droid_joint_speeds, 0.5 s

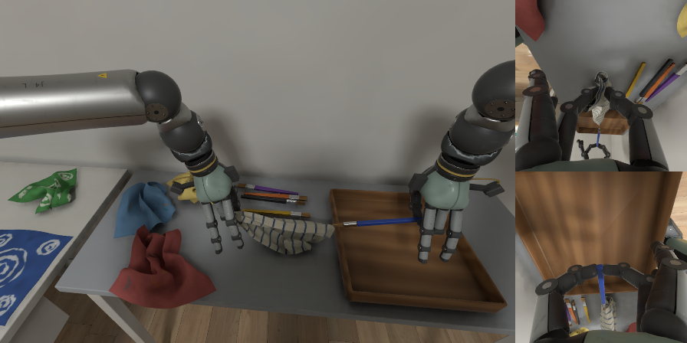R joints 132 47 -133 108 -72 23 -35, 508 -310 111, 0 0 -100, -100 0 0, 3, tips 0 -13 129, 23 77 145, 0 8 130, -23 87 141. L joints 109 40 -105 110 -63 20 -16, 504 91 99, -1 -34 -94, 100 -1 0, 0, tips 0 13 146, 23 -86 142, 0 -4 148, -23 -77 145. Torso joints 616. Base. Camera 139 7 552, 75 7 -65, 9 -100 0

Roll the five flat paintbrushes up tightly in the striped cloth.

[-0.01, 0.03, -0.03, -0.04, 0.00, -0.02, -0.07, 1.00, 0.000, 0.000, 0.000, 0.000, 0.000, 0.000, 0.000, 0.000, 0.000, 0.000, 0.000, 0.000, -0.01, -0.02, 0.00, 0.00, 0.01, -0.01, 0.02, 1.00, 0.000, 0.000, 0.000, 0.000, 0.000, 0.000, 0.000, 0.000, 0.000, 0.000, 0.000, 0.000, 0.000, 0.000, 0.000, 0.000]
